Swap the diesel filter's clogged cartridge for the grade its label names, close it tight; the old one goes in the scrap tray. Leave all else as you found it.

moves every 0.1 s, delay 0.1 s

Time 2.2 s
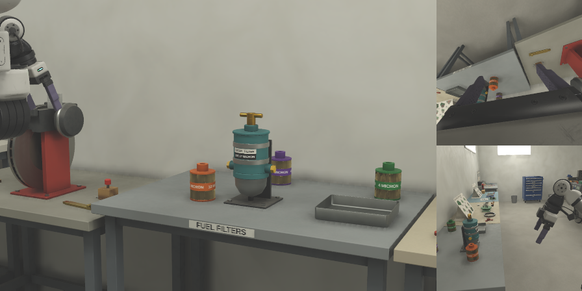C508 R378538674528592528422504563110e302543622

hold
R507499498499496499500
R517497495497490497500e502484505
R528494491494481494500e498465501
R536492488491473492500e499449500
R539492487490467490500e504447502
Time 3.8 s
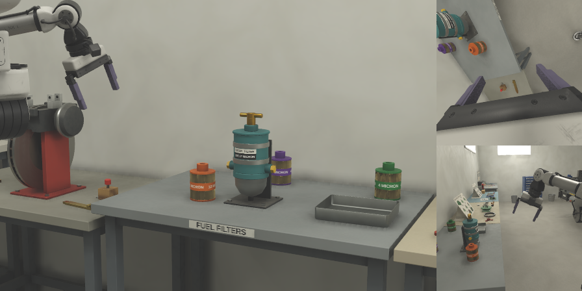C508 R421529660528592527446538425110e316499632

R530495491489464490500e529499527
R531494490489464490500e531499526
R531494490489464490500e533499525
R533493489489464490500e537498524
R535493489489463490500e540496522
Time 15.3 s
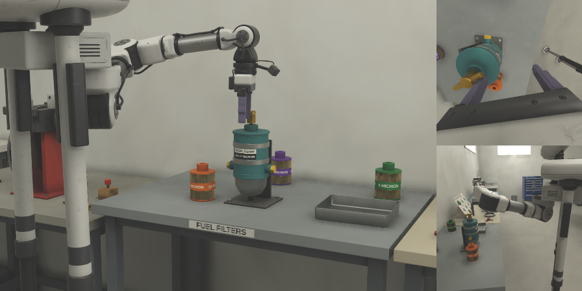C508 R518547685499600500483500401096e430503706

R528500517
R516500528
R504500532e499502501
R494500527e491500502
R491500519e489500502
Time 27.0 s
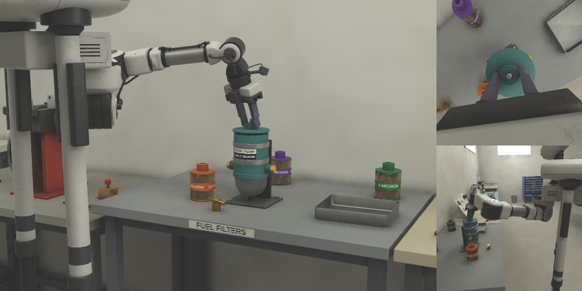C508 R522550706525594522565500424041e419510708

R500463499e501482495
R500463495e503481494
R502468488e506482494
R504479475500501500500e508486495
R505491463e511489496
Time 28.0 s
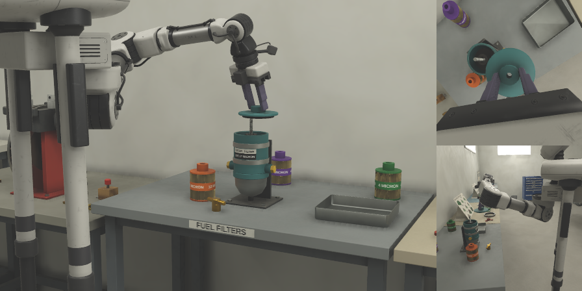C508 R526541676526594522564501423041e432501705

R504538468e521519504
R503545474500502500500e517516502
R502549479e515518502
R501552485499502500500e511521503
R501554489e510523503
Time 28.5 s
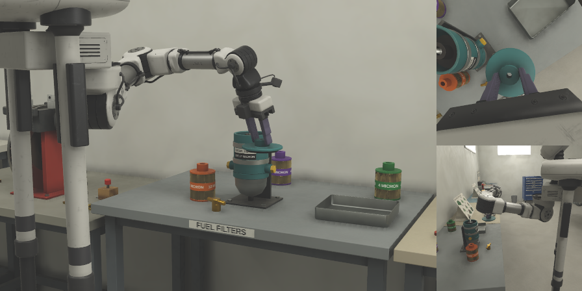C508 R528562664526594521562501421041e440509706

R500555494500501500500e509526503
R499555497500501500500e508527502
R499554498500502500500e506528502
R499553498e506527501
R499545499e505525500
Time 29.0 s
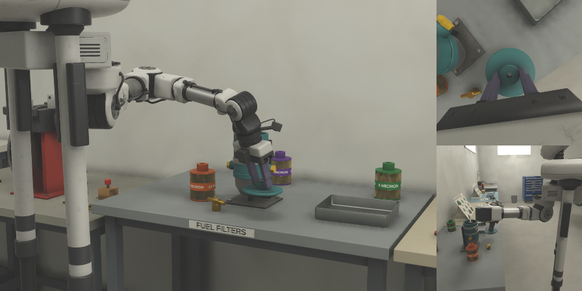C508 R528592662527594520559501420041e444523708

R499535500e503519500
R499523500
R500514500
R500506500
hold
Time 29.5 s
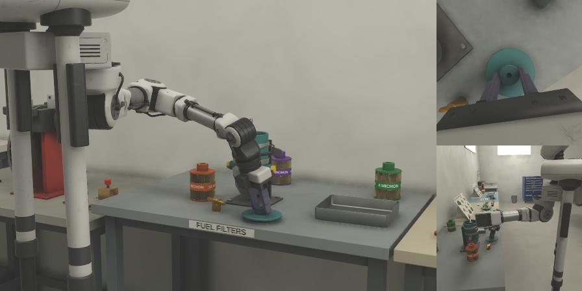C508 R528607662527594520559501420041e446532708

hold
R500500500
R500501500
hold
hold
R500501500500500501517
R500500500
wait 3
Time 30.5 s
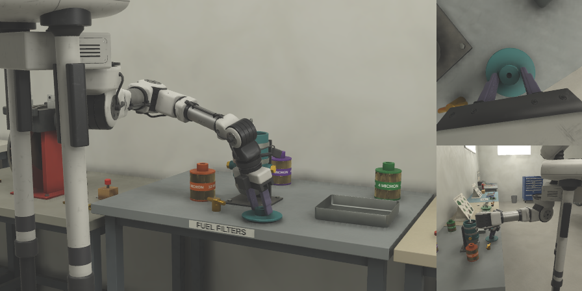C508 R528607662526594520560501420058e446533708

hold
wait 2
R500488500500500500493
R500475500
R500462501e496477500
R500454501e493472501
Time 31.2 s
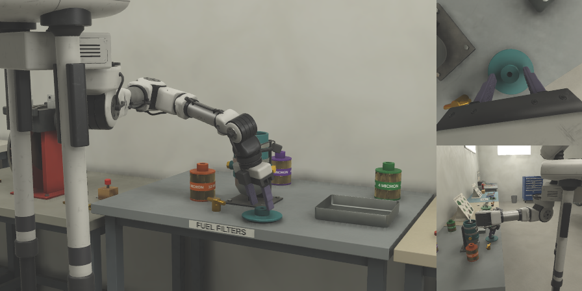C508 R528600662526594520559501420058e445527708

R500448502500499500500e492471500
R500447503e493473498
R500447506500498500500e491474498
R499447509e489475498
R499449514500498500500e487478498
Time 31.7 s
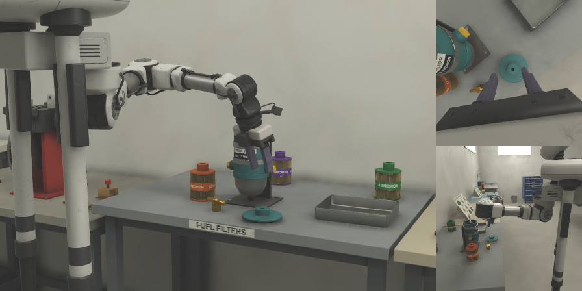C508 R528573664526594521561500421051e440513707

R498453518e486481498
R497459523499499501500e483485499
R497463528499499500500
R496469535500498500500
R495475541
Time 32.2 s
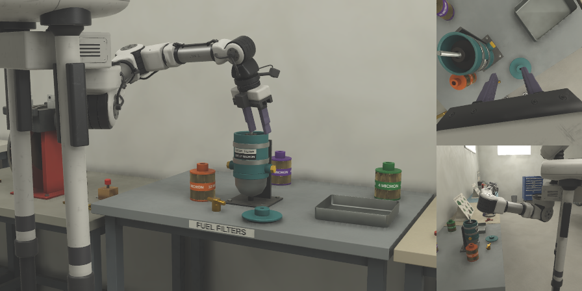C508 R526550675526594520563500422051e431506707

R494481546500498500500
R494487549e480501501
R494495547
R495504540
R496515529500499500500
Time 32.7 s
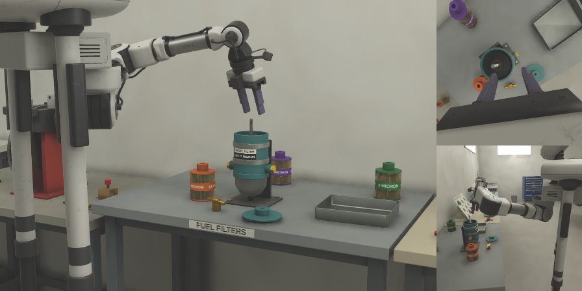C508 R523542697525595521564500423051e423507707

R498523519
R499523509
R499519503e498506501
R500510500
R500504499
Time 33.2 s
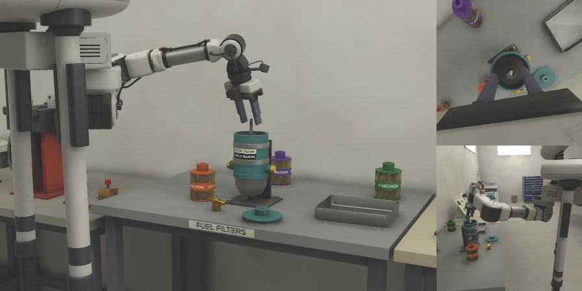C508 R522552706525595521565500424051e420514709

hold
hold
R500506500500500500496
R500513500
R500518500500500500496
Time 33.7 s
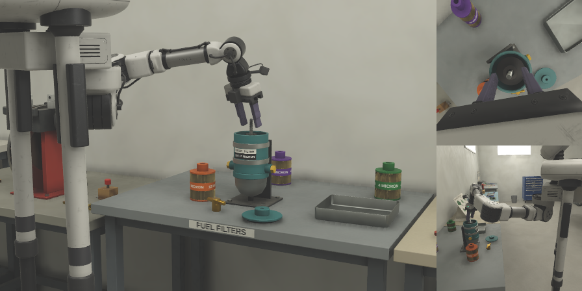C508 R522555706525595521565500424051e419515709

R500518500
R500515499
R500511499
hold
hold
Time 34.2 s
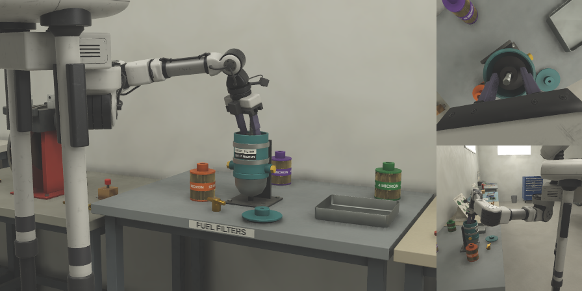C508 R522562706525594521565500424047e419519710

R499500500500500500497
R500500500500500500496
R500500500
hold
hold
hold
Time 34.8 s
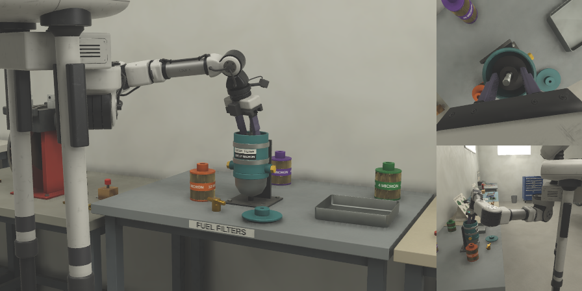C508 R522562706525595521565500424047e419519710

hold
R500500500500500500496
hold
R500500500500500500496
hold
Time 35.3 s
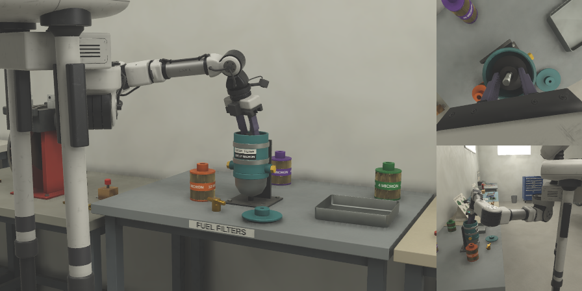C508 R522562706525595521565500424039e419519710

R500500500500500500496
hold
R500500500500500500496
R500500500500500500505
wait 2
R500488500e501489498
R500474501
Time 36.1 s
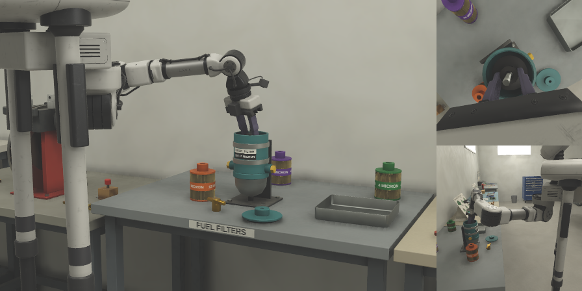C508 R522562706525595521565500424036e419519710

R500461501
R500455500
R500452500e505475494
R500452500
R500453500
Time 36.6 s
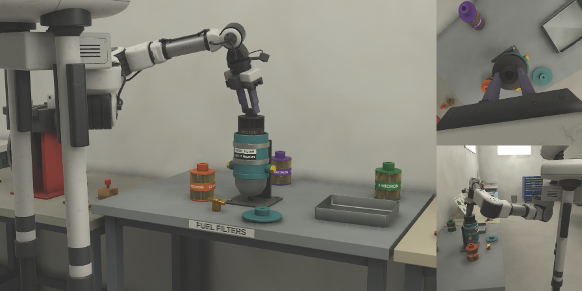C508 R522538706525595521565500424036e421506707

R501454501
R502456500e509477492
R504460498e510477491
R513472493501501500500
R523485488501502500500
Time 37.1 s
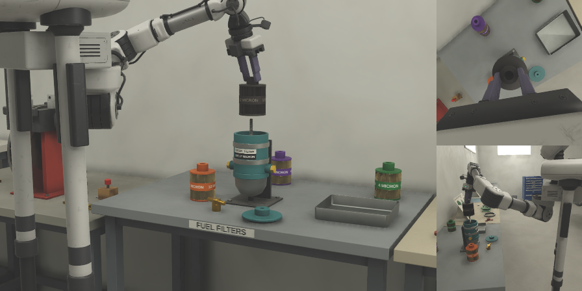C508 R523518705525595521565500424036e424498704

R534500483500504500500
R541511479500505500500e537501495
R545519476500506500500e539504494
R546522475500507500500e540507493
R546525475500508499500e539511493
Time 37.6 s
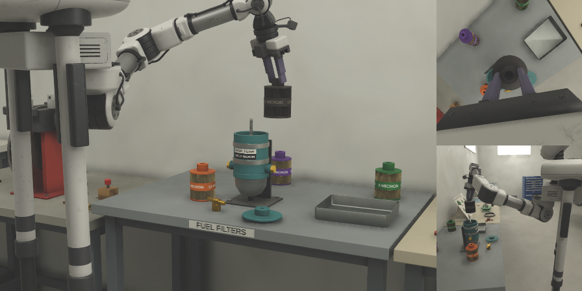C508 R543522695526595519558500418036e442496701

R545527476500508499500e539512491
R544527476500508499500e539512489
R544528476500508500500
R544529476500509500500
R543531477500509499500
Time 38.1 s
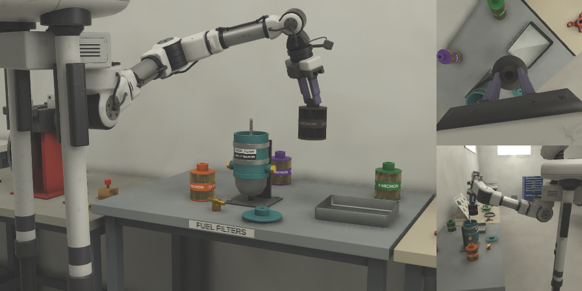C508 R567536682528595514545500411036e463502696

R541533478500508499500e534517483
R539535479500507499500e532517482
R535538480501507500500e529520482
R531542483501507500500e525524484
R524544487500506500500e518523488
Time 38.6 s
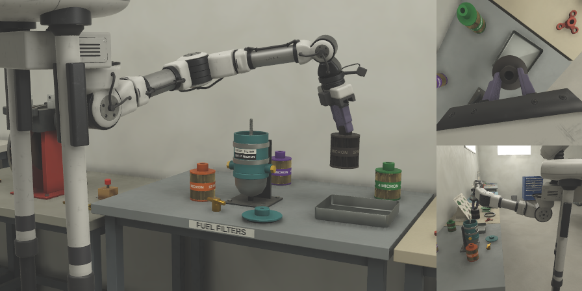C508 R587554671530595511533500405036e481512687

R517542491499504499500
R509534495500503499500
R503524498
R500512499500501500500
R500503500
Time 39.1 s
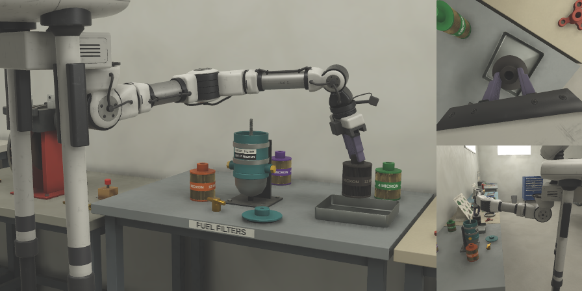C508 R594572668532594509527500404036e487523683

hold
hold
R501510500
R502520500
R503528501500500501500e505513497
R504527501e505510496
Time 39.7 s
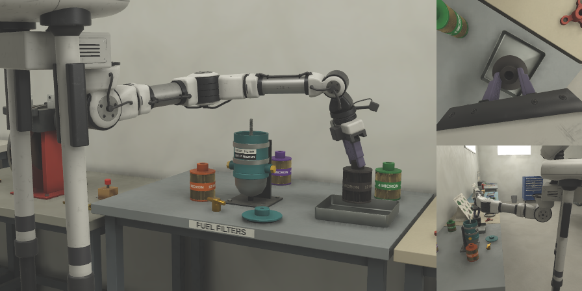C508 R594577668532595508527500404036e488526683

R503521500
R501513501501500500500
R500506501
R500502500
hold
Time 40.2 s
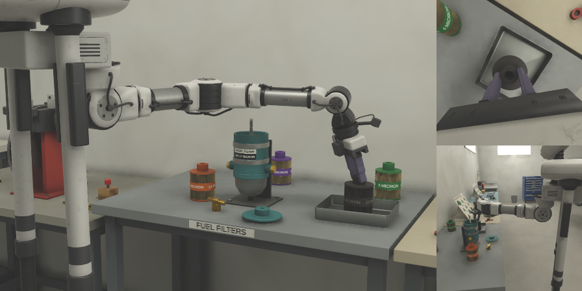C508 R596586668531595509527500404036e489530682

hold
R500501500500500501516
R500500500
hold
hold
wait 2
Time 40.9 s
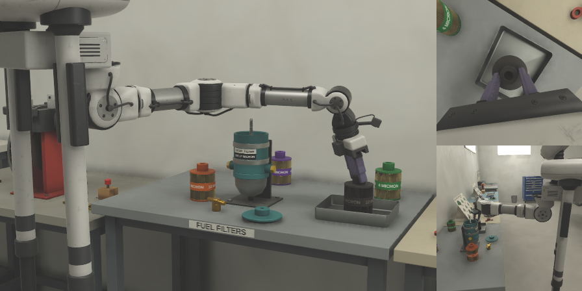C508 R596586668530595509527501404052e489530682

hold
hold
R500488500500500500505
R500475501
R496464503500498500500
R490459505500497500500e491476506
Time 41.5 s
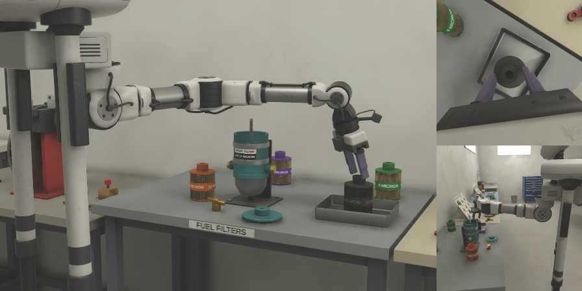C508 R596581668530595509527501404057e489528682

R480458510500496500500
R470460514500495500500
R463465518500494500500
R459470520500494500500e464482525
R456475522500493500500e459483525
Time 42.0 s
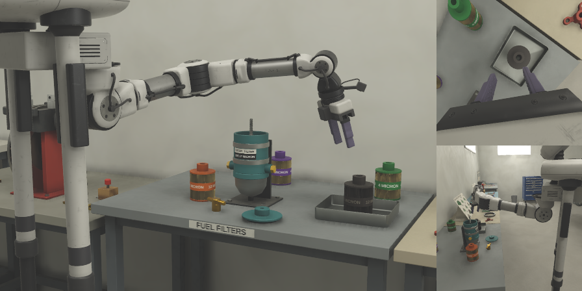C508 R583560674530595512534501406057e479516690

R454479522499493500500e458485523
R452482523499492500500
R451484523500492500500
R451484523500492500500
R451485524500492500500e454490513
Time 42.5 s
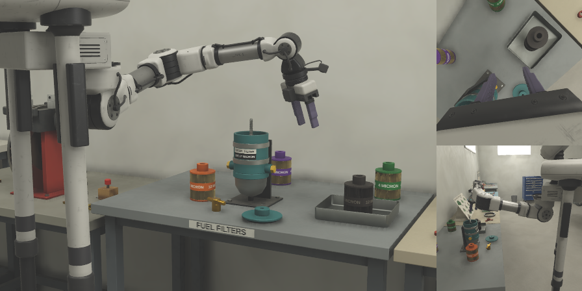C508 R557549686529594516547500412057e452509703

R451485524500491500500e453489510
R450485523500491501500e452492508
R451485523499491501500e454493505
R451485524499491500500
R451485524500491500500
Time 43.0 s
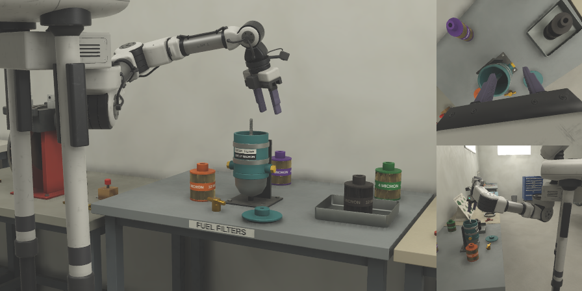C508 R533541697526594520559500420057e431505706

R450486524500492500500
R452489523500492500500e454498496
R453494522500492500500e456500494
R457501520500493500500e460505494
R460509519500494501500e463509494
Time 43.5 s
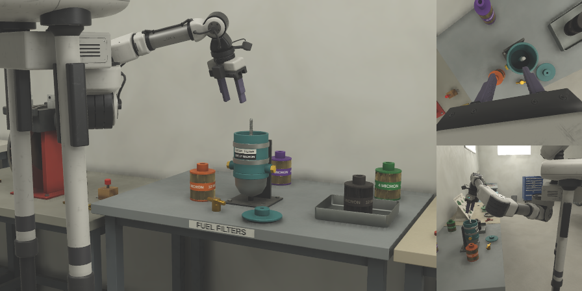C508 R505535710524594524572500430057e402506705

R466516517500494501500
R471523513500494500500
R477531510500495500500
R481538509500495500500e480518496
R487546506500495500500
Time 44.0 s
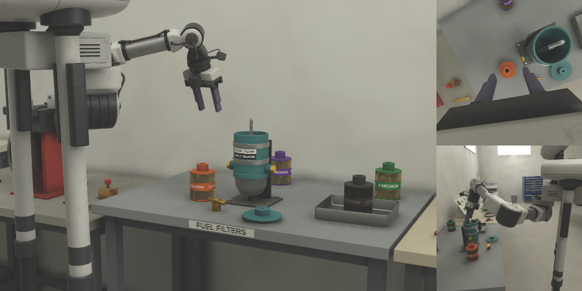C508 R489547718521594527578500438057e388514702

R492550503500495500500
R496551501500495500500e494522501
R498547500500496500500
R499537500500497500500
R500525499500498500500
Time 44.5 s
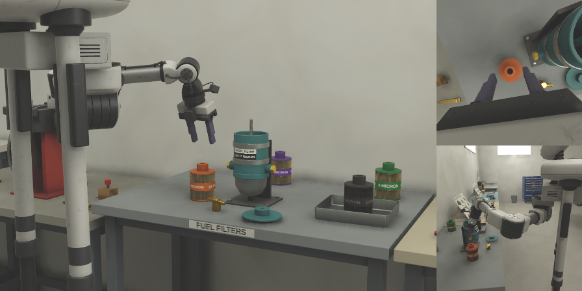C508 R486570720519594528583500445057e385524702

R500512500
hold
R500500500
hold
R500501500500500500496
R499507500
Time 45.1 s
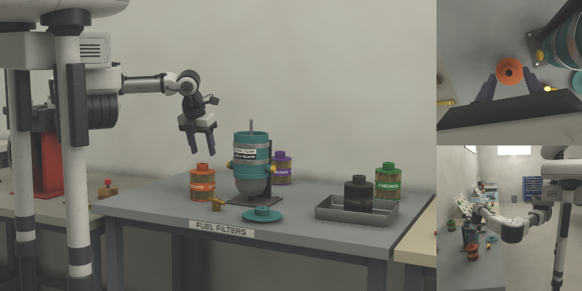C508 R486577719518594528584500446057e385527703

R499515501500500500496
R499520501
R499521500
R498518500e497505499
R499513500
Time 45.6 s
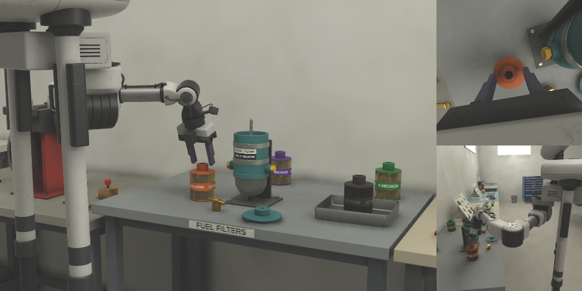C508 R485586720518594529584500446053e384532702

R500506500500500500496
R500502500
R500500500500500500497
hold
R500500500500500500496
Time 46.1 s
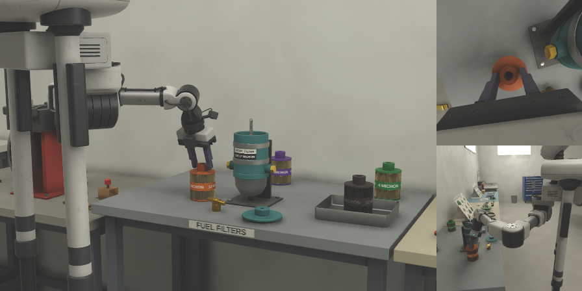C508 R485588720518594529584500446046e384533702

hold
R500500500500500500496
hold
R500500500500500500496
hold
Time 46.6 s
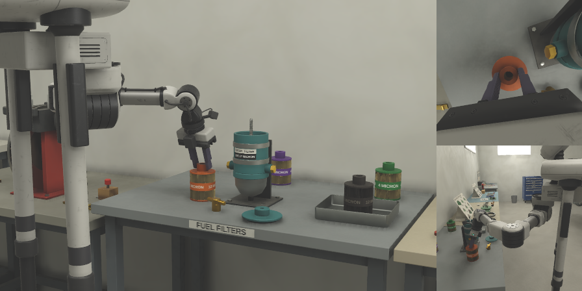C508 R485588720518594529584500446035e384533702

R500500500500500500496
hold
R500500500500500500496
R500500500500500500505
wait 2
R500488500
R500473501500501500500
R500458501500502500500
R500449500500503500500e499472498
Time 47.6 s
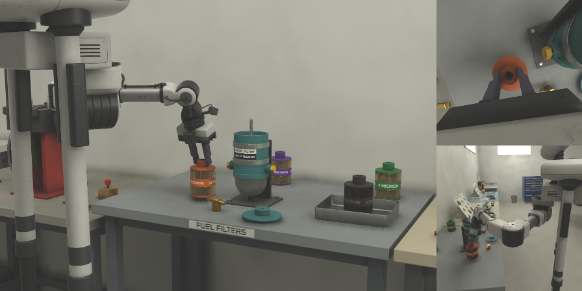C508 R485583720519594528584500446035e384530702

R500444500500504500500
R500443501500505500500
R502444500500505500500
R504444500500505500500e507473498
R506444498500506500500e511471498
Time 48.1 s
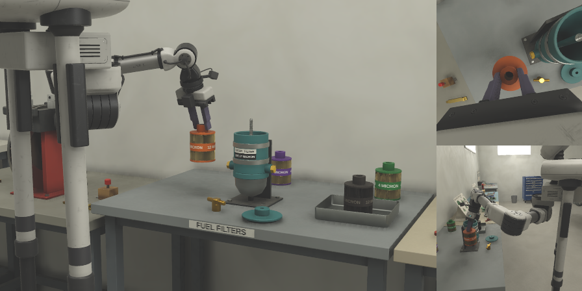C508 R485554720520594527580500439035e385517701

R510444497500506500500e515472499
R516447494500506500500e521474501
R521451493501505500500e527473501
R527460490501505500500e531476502
R533470488500505500500e535479502
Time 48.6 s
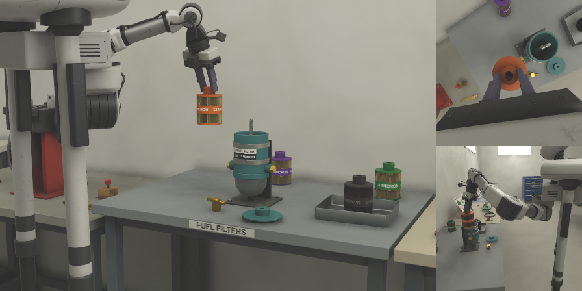C508 R493524717523594524572500431035e397500701

R539480485500504500500e539482502
R543488483500504500500e542486502
R546495482500504500500e542491502
R544502483500503500500e540494501
R531508488500502500500e527497500
